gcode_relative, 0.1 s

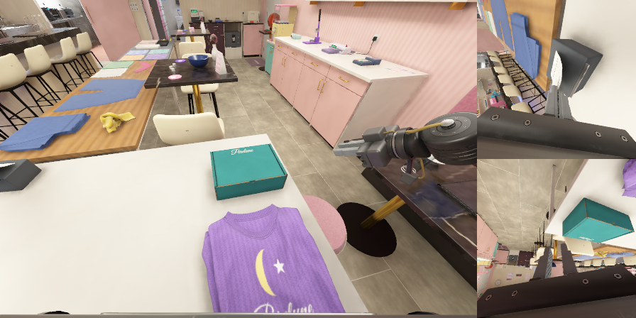R 489 -307 227, 63 40 -67, -66 72 -19, 18. L 483 928 137, 65 39 -66, -68 -9 -73, 0. Base. Head 0 45. Camera 132 0 544, 71 0 -71, 0 -100 0

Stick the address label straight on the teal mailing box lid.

T2 G91 G1 X2.2 Y0.0 Z6.0 A0.1 B0.3 C0.2 S0.0
